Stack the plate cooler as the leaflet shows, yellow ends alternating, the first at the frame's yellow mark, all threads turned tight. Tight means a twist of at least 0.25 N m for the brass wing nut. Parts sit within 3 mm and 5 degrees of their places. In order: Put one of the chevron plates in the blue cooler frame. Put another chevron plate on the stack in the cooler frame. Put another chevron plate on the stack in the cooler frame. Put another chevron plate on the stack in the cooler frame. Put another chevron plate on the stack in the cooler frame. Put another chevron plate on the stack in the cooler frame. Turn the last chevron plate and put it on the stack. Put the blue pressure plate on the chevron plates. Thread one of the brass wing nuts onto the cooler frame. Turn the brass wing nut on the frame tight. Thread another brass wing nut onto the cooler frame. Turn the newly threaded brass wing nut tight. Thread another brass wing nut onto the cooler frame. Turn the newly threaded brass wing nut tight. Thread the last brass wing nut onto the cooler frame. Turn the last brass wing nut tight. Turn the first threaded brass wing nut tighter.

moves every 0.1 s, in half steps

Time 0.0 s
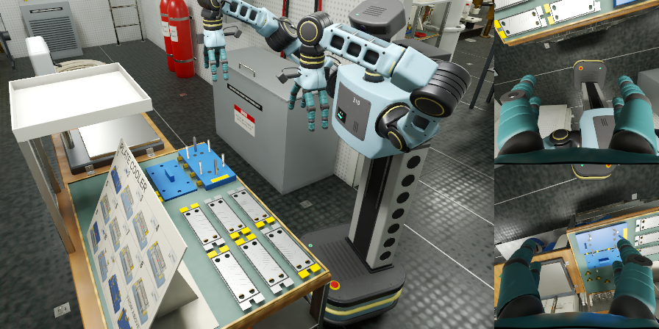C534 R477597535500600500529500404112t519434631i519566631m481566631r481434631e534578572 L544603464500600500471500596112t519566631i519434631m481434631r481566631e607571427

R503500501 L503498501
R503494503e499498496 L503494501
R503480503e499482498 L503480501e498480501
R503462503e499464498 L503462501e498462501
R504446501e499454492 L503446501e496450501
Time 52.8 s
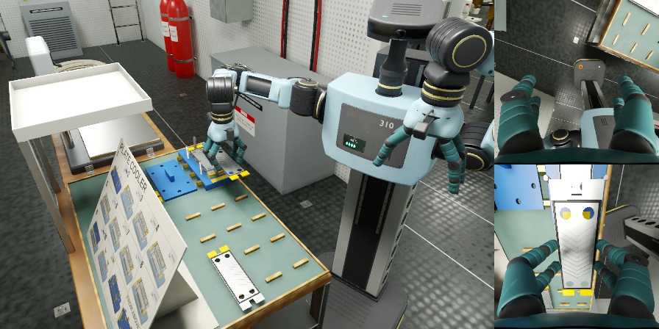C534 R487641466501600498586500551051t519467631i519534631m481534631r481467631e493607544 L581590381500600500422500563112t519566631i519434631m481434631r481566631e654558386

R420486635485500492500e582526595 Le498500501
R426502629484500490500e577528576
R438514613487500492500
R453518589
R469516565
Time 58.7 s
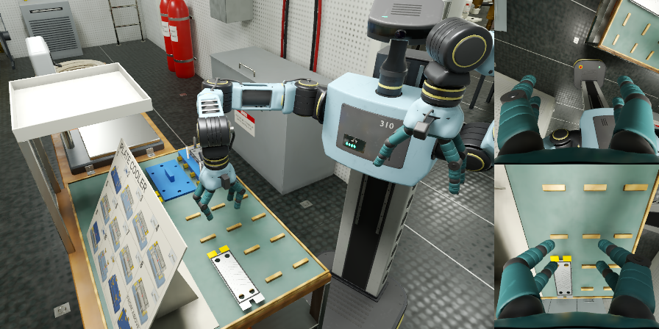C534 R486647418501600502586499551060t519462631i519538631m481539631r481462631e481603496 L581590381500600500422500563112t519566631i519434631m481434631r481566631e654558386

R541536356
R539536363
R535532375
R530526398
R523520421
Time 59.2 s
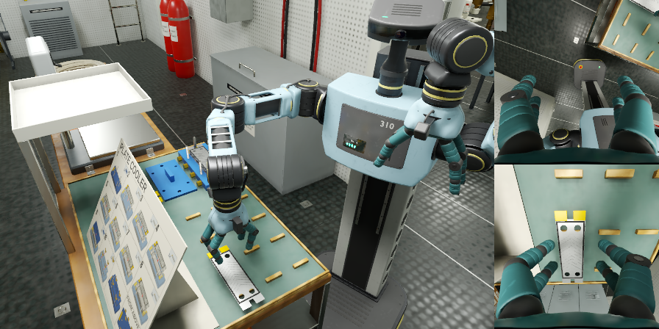C534 R493654391501600502586499551060t519462631i519538631m481539631r481462631e491604469 L581590381500600500422500563112t519566631i519434631m481434631r481566631e654558386

R514514447
R510510465
hold
R502502493
hold
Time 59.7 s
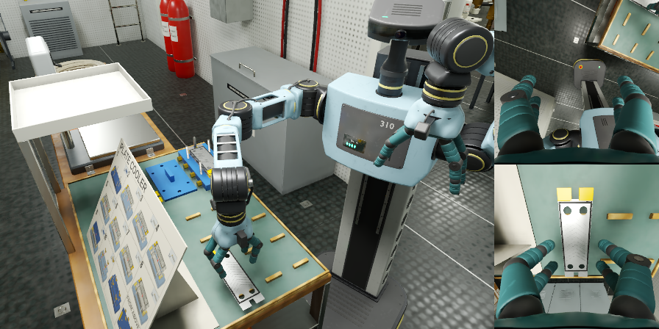C534 R495656385500600501586500551060t519462631i519538631m481539631r481462631e496605462 L581590381500600500422500563112t519566631i519434631m481434631r481566631e654558386

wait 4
R499498504
hold
hold
R499500503
hold
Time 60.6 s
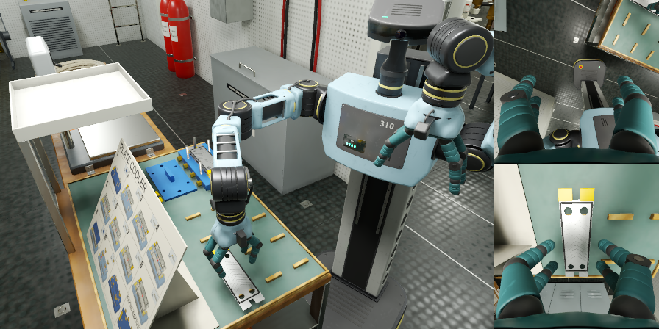C534 R495656385500600500586500551060t519462631i519538631m481539631r481462631e496605462 L581590381500600500422500563112t519566631i519434631m481434631r481566631e654558386

hold
hold
R501526504
R501550504
R499560504
R499554503
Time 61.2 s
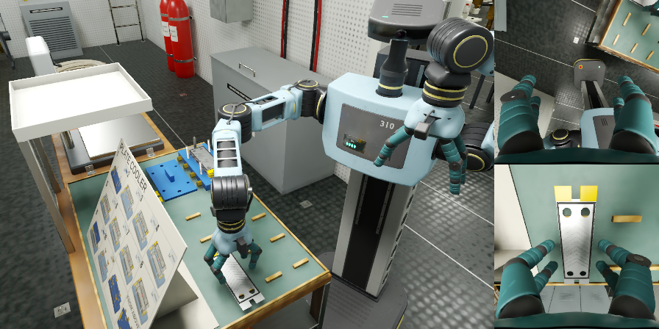C534 R494662385500600501586500551060t519462631i519538631m481539631r481462631e495608462 L581590381500600500422500563112t519566631i519434631m481434631r481566631e654558386

R501536502
R501524502
hold
hold
hold
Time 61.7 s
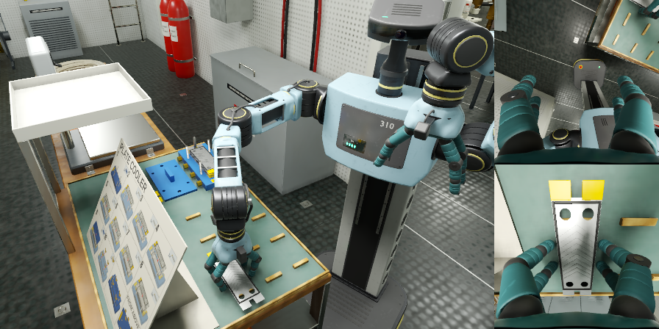C534 R494668385500600500586500551060t519462631i519538631m481539631r481462631e495610462 L581590381500600500422500563112t519566631i519434631m481434631r481566631e654558386

hold
Rt500505500i500495500m500495500r500505500
hold
Rt500505500i500495500m500495500r500505500
Rt500504500i500499500m500495500r500504500
Ri500493499m500494499r500506499
Rt500508499i500486498m500487498r500513498
Rt500511498i500481497m500482497r500517497
Rm500483497
Ri500483497
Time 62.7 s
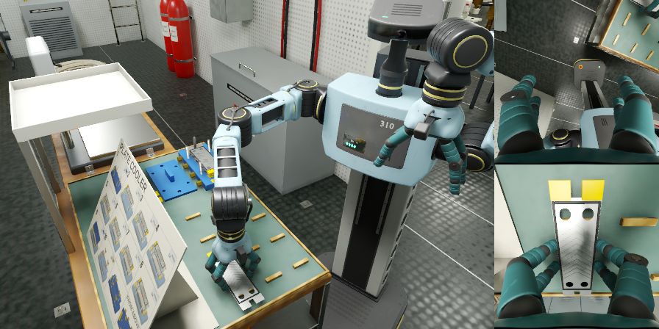C534 R494668385500600500586500551051t519467631i519534631m481534631r481467631e495610462 L581590381500600500422500563112t519566631i519434631m481434631r481566631e654558386

hold
R500482506
R501454515
R494428540
R486416580
R477416617
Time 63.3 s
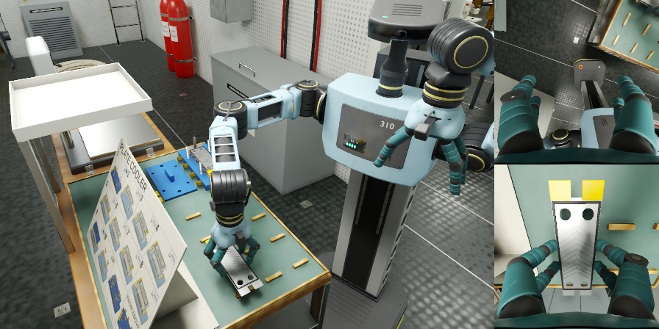C534 R493658391499600500586501551051t519467631i519534631m481534631r481467631e491606468 L581590381500600500422500563112t519566631i519434631m481434631r481566631e654558386

R471424642
R466434652
R465444657
R464452659
R464458659e491494648
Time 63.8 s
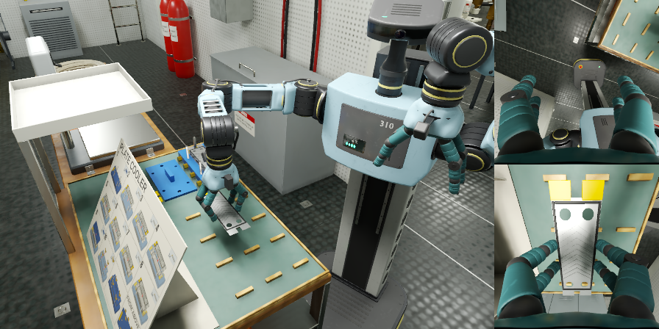C534 R486644422499600499586502551051t519467631i519534631m481534631r481467631e481603498 L581590381500600500422500563112t519566631i519434631m481434631r481566631e654558386

R462464662501500497500e506498654
R462470662498500494500
R461476664494500494500
R461484664491500492500
R459490665491500492500
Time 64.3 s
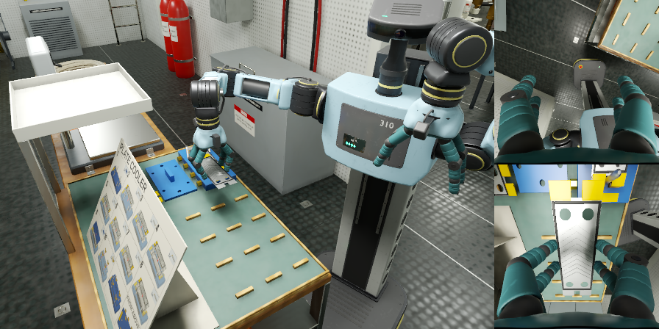C534 R477638456502600494586502551051t519467631i519534631m481534631r481467631e487605532 L581590381500600500422500563112t519566631i519434631m481434631r481566631e654558386

R461496664491500490500
R462502662491500492500
R463508657491500492500e590526597
R467512639494500496500e579526573
R475514611
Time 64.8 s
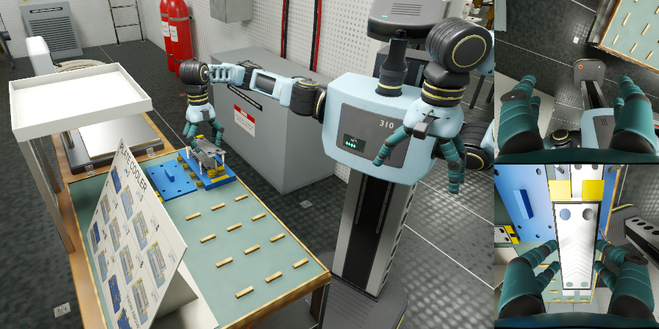C534 R469639489507599486586501551051t519467631i519534631m481534631r481467631e505610557 L581590381500600500422500563112t519566631i519434631m481434631r481566631e654558386

R483516577
R491518549
R497514528
hold
R502502506
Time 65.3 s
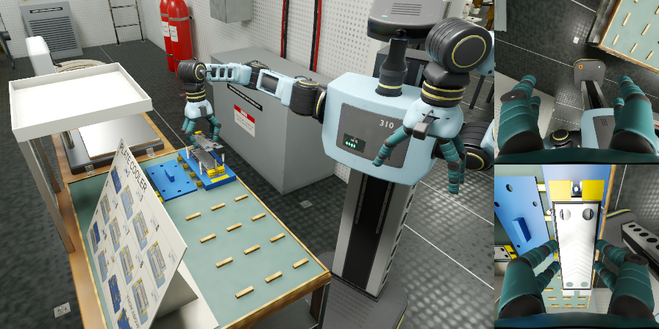C534 R466643501508599486586500551051t519467631i519534631m481534631r481467631e511612562 L581590381500600500422500563112t519566631i519434631m481434631r481566631e654558386

hold
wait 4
R504496499
R506496498
hold
hold
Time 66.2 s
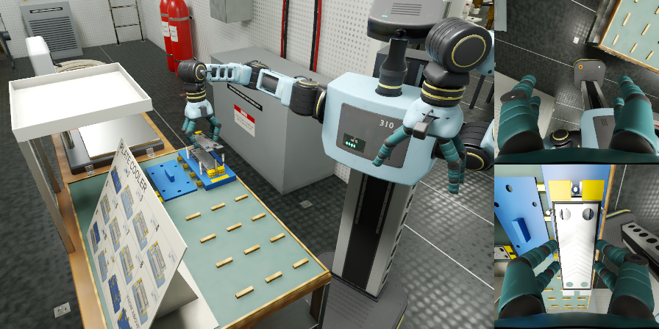C534 R467643500508599486586500551051t519467631i519534631m481534631r481467631e511612562 L581590381500600500422500563112t519566631i519434631m481434631r481566631e654558386

hold
R502510499
R500522500
R501534502
R503542501
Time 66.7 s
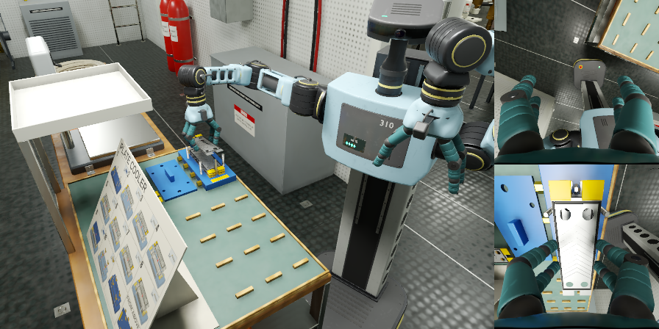C534 R466646500508599486586500551051t519467631i519534631m481534631r481467631e512612562 L581590381500600500422500563112t519566631i519434631m481434631r481566631e654558386

R503546501
R504546501
R504538499508500504500e500502500
R504530499516500510500e495500497
R503522497519500513500e489498493
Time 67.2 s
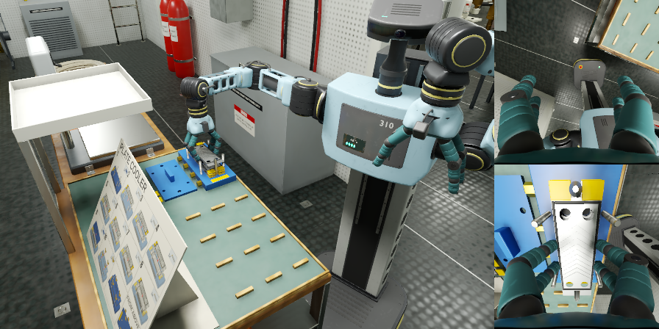C534 R466656500505600492586500551051t519467631i519534631m481534631r481467631e513612563 L581590381500600500422500563112t519566631i519434631m481434631r481566631e654558386

R503520497519500513500e489496493
R504514499513500508500
R504506499508500506500
hold
hold
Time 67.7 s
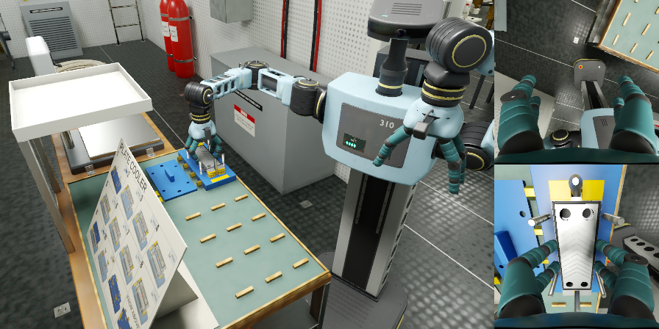C534 R466658500500600500586500551050t519467631i519534631m481534631r481467631e511611562 L581590381500600500422500563112t519566631i519434631m481434631r481566631e654558386

R503500501
hold
hold
Rt500505499i500491499m500492499r500508499
Rt500501500i500501500m500501500r500501500
Rt500498500i500502500m500502500r500498500
Rt500496500i500504500m500504500r500496500
Rt500496500i500503500m500503500r500496500
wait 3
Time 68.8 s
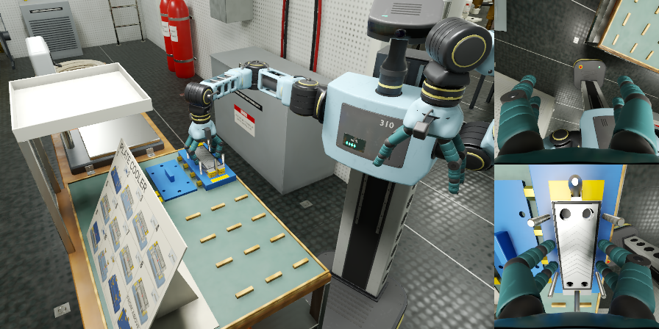C534 R466658500500600500586500551060t519462631i519538631m481538631r481462631e512611562 L581590381500600500422500563112t519566631i519434631m481434631r481566631e654558386

R499484496500498500500
R495460491
R476440470500482500500
R447434441500456500500
R427446410500424500500
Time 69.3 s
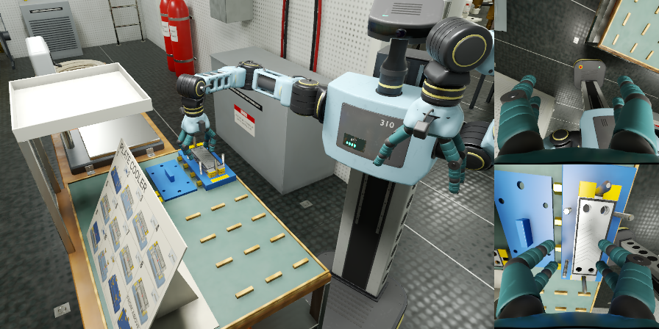C534 R461649494500600500577500564060t519462631i519538631m481538631r481462631e505610557 L581590381500600500422500563112t519566631i519434631m481434631r481566631e654558386

R421466387500402500500
R442500374501388502500
R473540372499382503500
R486568380499380503500
R473580391497380503500
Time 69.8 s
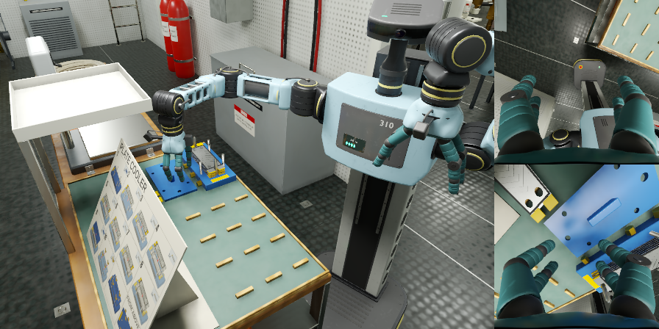C534 R450654468501600501505499600060t519462631i519538631m481538631r481462631e488607536 L581590381500600500422500563112t519566631i519434631m481434631r481566631e654558386

R443570409497388503500e463504405 Le496500499
R409546435497404503500
R398522460497428505500
R410506477499458504500
R434502486499480504500
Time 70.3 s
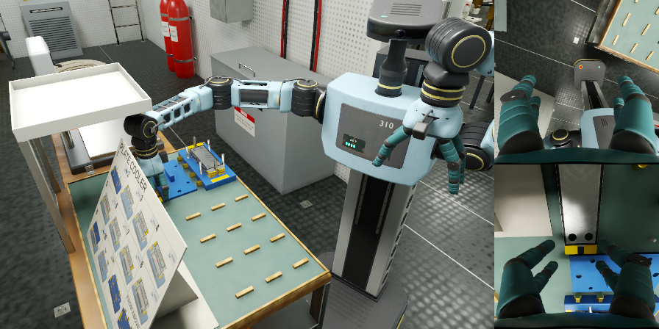C534 R432662456501600500450500587060t519462631i519538631m481538631r481462631e482608516 L581590381500600500422500563112t519566631i519434631m481434631r481566631e654558386

R455500491
R472498497
hold
R496498501
hold
hold
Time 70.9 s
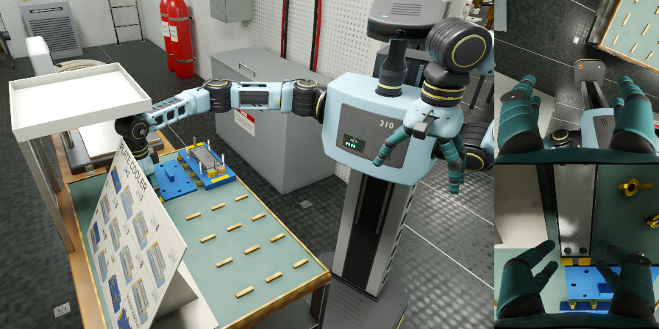C534 R427662455500600500449500586060t519462631i519538631m481538631r481462631e481608510 L581590381500600500422500563112t519566631i519434631m481434631r481566631e654558386

R500516500
R499530498
R500530500
R501518502
R500506506
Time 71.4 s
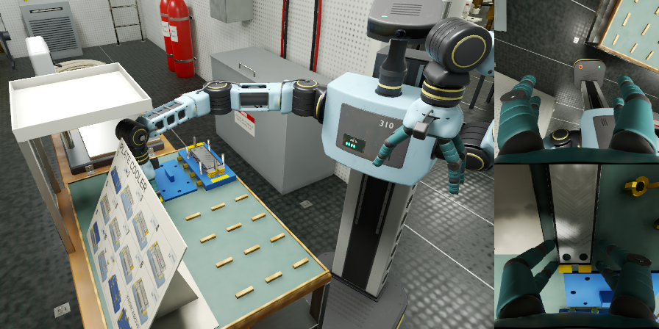C534 R427666455500600500449500586060t519462631i519538631m481538631r481462631e481609510 L581590381500600500422500563112t519566631i519434631m481434631r481566631e654558386

R499502509
R498504507
R499506504
Rt500500501
R503502501
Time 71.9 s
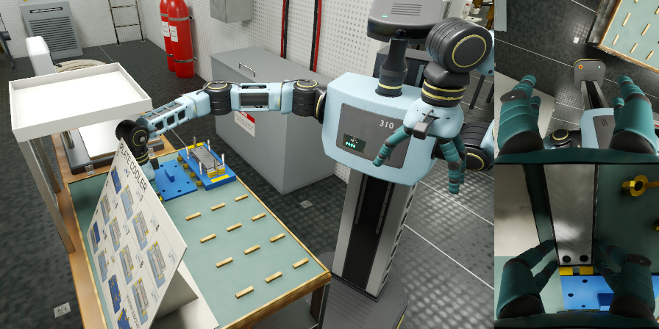C534 R426667456500600500449500586061t519461631i519538631m481538631r481462631e481610510 L581590381500600500422500563112t519566631i519434631m481434631r481566631e654558386

hold
hold
Rt500504500i500495500m500495500r500505500
hold
Rt500504499i500495500m500495500r500505500
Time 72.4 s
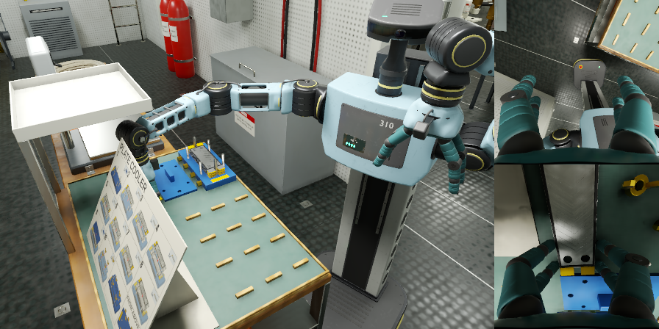C534 R426668456500600500449500586056t519463632i519536631m481536631r481465631e481610510 L581590381500600500422500563112t519566631i519434631m481434631r481566631e654558386

Rt500500499i500499500m500499500r500501500
Rt500504499i500494499m500493499r500506499
Rt500509499i500487498m500486498r500513498
Rt500512499i500483497m500482497r500517497
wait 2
Rr500516497
R504494501
R515478501
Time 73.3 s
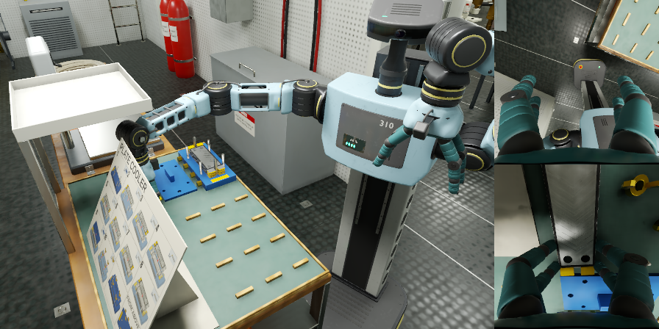C534 R426668456500600500449500586051t519466631i519533631m481534631r481467631e481610510 L581590381500600500422500563112t519566631i519434631m481434631r481566631e654558386

R533462506500506500500
R573460512500530500500
R613466518500560500500
R640472524500590500500
R648466529499608498500
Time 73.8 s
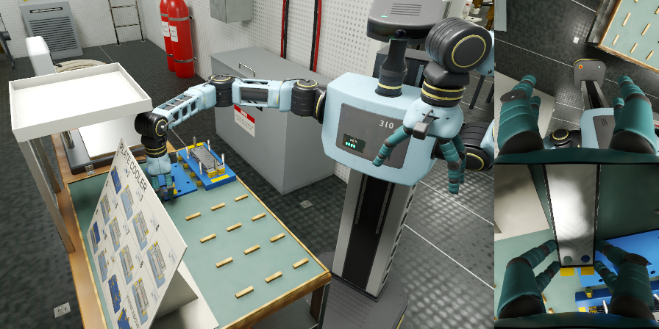C534 R442661459499600500475500597051t519466631i519533631m481534631r481467631e483608524 L581590381500600500422500563112t519566631i519434631m481434631r481566631e654558386

R628442538498618494500
R602412547497622490500
R567392564495622485500
R545390580491618480500
R544420595487604481500
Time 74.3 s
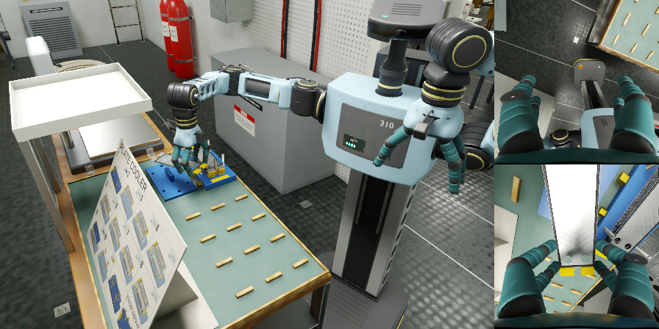C534 R462644470503600495559502581051t519466631i519533631m481534631r481467631e491607541 L581590381500600500422500563112t519566631i519434631m481434631r481566631e654558386

R554458602486586483500e573518594 Le500500500
R554490590492554488500
R548504569495528491500
R533508544
R522508529
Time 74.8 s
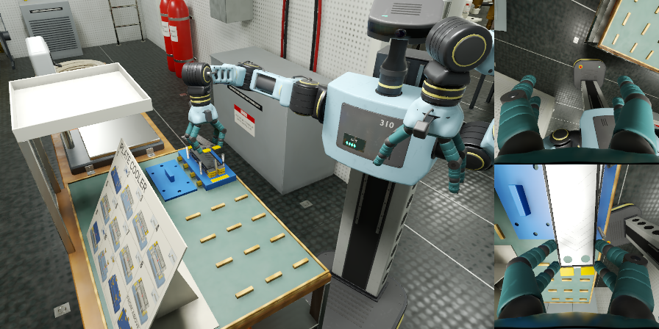C534 R472640487507599486586501551051t519466631i519533631m481534631r481467631e504610557 L581590381500600500422500563112t519566631i519434631m481434631r481566631e654558386

R514504517
hold
hold
hold
hold
